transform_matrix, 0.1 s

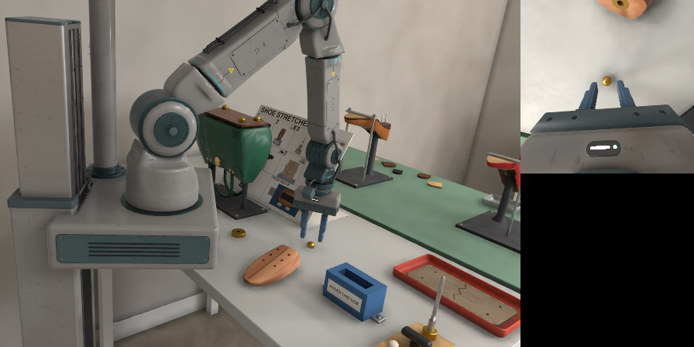R 434 151 35, 0 0 -100, -89 46 0, 36. Base. Camera 104 -886 555, 16 93 -32, 99 -14 9
matrix: -0.461 -0.887 0.003 0.434 -0.887 0.461 0.004 0.151 -0.005 0.000 -1.000 0.035; gripper: 0.036
base: 0.000 0.000 0.000

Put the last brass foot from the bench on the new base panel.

matrix: -0.461 -0.887 0.010 0.433 -0.887 0.461 0.000 0.149 -0.005 -0.009 -1.000 0.027
